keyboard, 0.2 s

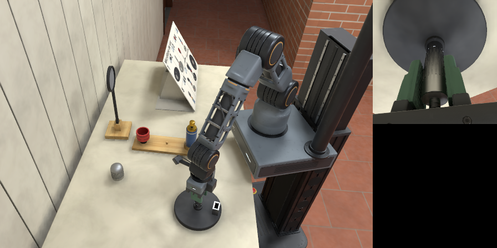R 73 839 598, 0 100 0, 51 0 86, 24. Base. Camera 1753, 2 66 75, 100 -4 0

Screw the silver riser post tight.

> e24 x24
